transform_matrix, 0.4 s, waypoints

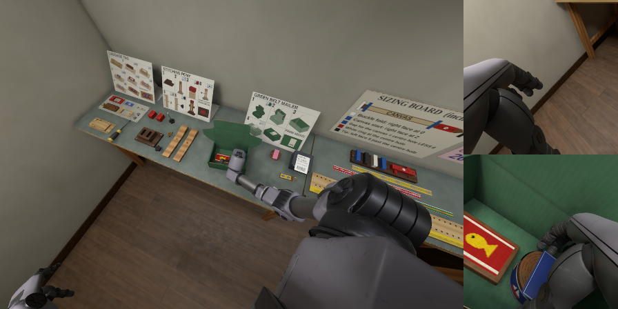R 454 -416 894, 6 3 -100, 42 -91 0, 81, tips 15 -1 125, 25 94 125, 5 95 125, -15 94 122, -37 92 108. L 592 425 1108, 0 0 -100, -100 0 0, 96, tips 15 12 123, 26 -105 124, 5 -106 125, -16 -106 122, -40 -102 103. Base. Head -52 62. Camera 199 -51 1802, 29 -37 -88, -79 -61 0
right matrix: 0.904 0.424 0.061 0.454 0.423 -0.906 0.029 -0.416 0.068 0.000 -0.998 0.894; gripper: 0.081; thumb: 0.015 -0.001 0.125; index: 0.025 0.094 0.125; middle: 0.005 0.095 0.125; ring: -0.015 0.094 0.122; little: -0.037 0.092 0.108
left matrix: 0.000 -1.000 0.000 0.592 -1.000 0.000 0.000 0.425 0.000 0.000 -1.000 1.108; gripper: 0.096; thumb: 0.015 0.012 0.123; index: 0.026 -0.105 0.124; middle: 0.005 -0.106 0.125; ring: -0.016 -0.106 0.122; little: -0.040 -0.102 0.103
base: 0.000 0.000 0.000
head: -0.914 1.081

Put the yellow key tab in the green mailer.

right matrix: 0.904 0.422 0.062 0.452 0.422 -0.906 0.028 -0.412 0.068 0.001 -0.998 0.951; gripper: 0.080; thumb: 0.015 -0.002 0.125; index: 0.025 0.095 0.125; little: -0.038 0.094 0.108
base: 0.000 -0.001 0.000
